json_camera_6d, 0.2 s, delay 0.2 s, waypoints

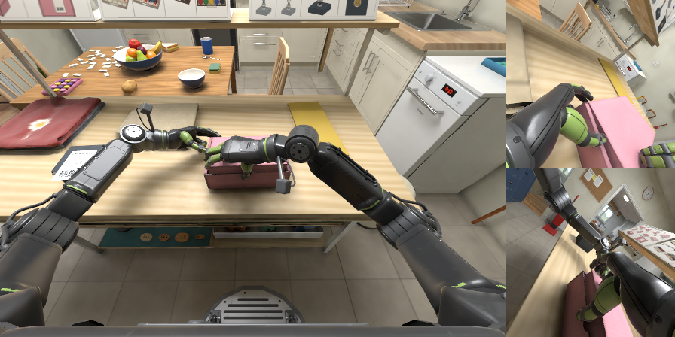R -75 7 521, -42 44 79, -89 -37 -27, 88, tips 9 -7 123, 21 95 125, 4 96 126, -15 58 115, -26 54 110. L -135 -80 629, 92 39 1, -23 58 -78, 73, tips 17 -2 124, 24 -91 125, 7 -90 125, -10 -40 66, -21 -39 60. Base. Head 0 50. Camera 1302, 0 -64 -77
{"right": {"position": [-0.075, 0.007, 0.521], "rotation": [-0.171, 0.819, -0.547, -0.889, -0.368, -0.272], "gripper": 0.088, "thumb": [0.009, -0.007, 0.123], "index": [0.021, 0.095, 0.125], "middle": [0.004, 0.096, 0.126], "ring": [-0.015, 0.058, 0.115], "little": [-0.026, 0.054, 0.110]}, "left": {"position": [-0.135, -0.080, 0.629], "rotation": [0.317, -0.717, -0.621, -0.235, 0.575, -0.784], "gripper": 0.073, "thumb": [0.017, -0.002, 0.124], "index": [0.024, -0.091, 0.125], "middle": [0.007, -0.090, 0.125], "ring": [-0.010, -0.040, 0.066], "little": [-0.021, -0.039, 0.060]}, "base": [0.000, 0.000, 0.000], "head": [0.000, 0.873]}

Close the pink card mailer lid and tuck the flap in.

{"right": {"position": [-0.075, 0.016, 0.532], "rotation": [-0.174, 0.816, -0.551, -0.892, -0.368, -0.264], "gripper": 0.087, "thumb": [0.009, -0.008, 0.123], "index": [0.021, 0.095, 0.125], "middle": [0.004, 0.096, 0.126], "ring": [-0.012, 0.047, 0.109], "little": [-0.026, 0.054, 0.110]}, "left": {"position": [-0.136, -0.079, 0.632], "rotation": [0.327, -0.705, -0.630, -0.242, 0.582, -0.776], "gripper": 0.059, "thumb": [-0.003, -0.007, 0.122], "index": [0.024, -0.091, 0.125], "middle": [0.007, -0.089, 0.125], "ring": [-0.010, -0.040, 0.066], "little": [-0.021, -0.039, 0.060]}, "base": [0.000, 0.000, 0.000], "head": [-0.001, 0.872]}
